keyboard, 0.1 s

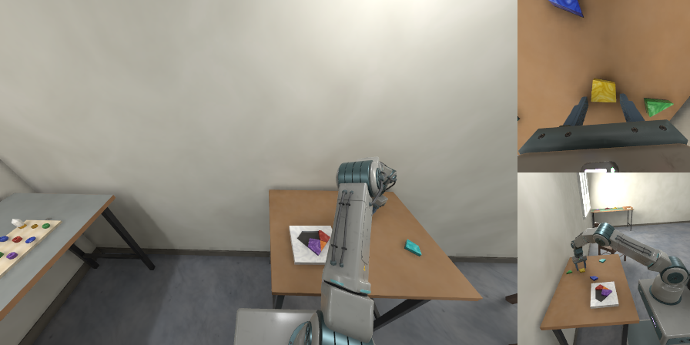R 527 675 569, 0 100 0, -43 0 90, 59. Base. Camera 1519, 0 61 79, 100 0 0

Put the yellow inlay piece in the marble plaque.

> x18
